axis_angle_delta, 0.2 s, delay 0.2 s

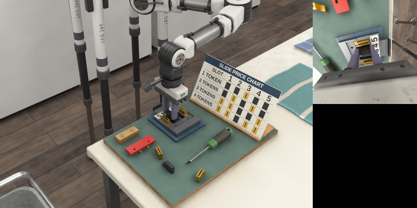R 653 -156 66, 1 -1 -100, -99 -14 -1, 32. Camera 1483 -721 915, -66 41 -63, 52 85 0

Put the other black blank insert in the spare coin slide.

position: 0.3 -0.1 -0.3; rotation: 0.01 1.00 -0.05 0.3; gripper: 0.0
